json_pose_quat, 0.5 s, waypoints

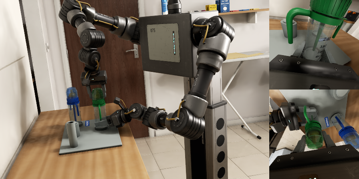R 397 -182 177, -23 -30 -93, 79 -61 0, 54. L 397 -185 44, 54 -80 -26, -83 -56 0, 57. Camera 1026 1060 517, -54 -81 -23, -81 58 -9
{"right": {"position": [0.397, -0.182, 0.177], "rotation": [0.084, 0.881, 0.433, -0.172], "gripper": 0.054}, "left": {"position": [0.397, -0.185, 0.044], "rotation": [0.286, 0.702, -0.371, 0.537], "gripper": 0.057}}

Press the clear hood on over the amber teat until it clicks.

{"right": {"position": [0.397, -0.184, 0.162], "rotation": [0.084, 0.881, 0.433, -0.171], "gripper": 0.046}, "left": {"rotation": [0.285, 0.703, -0.371, 0.536], "gripper": 0.051}}
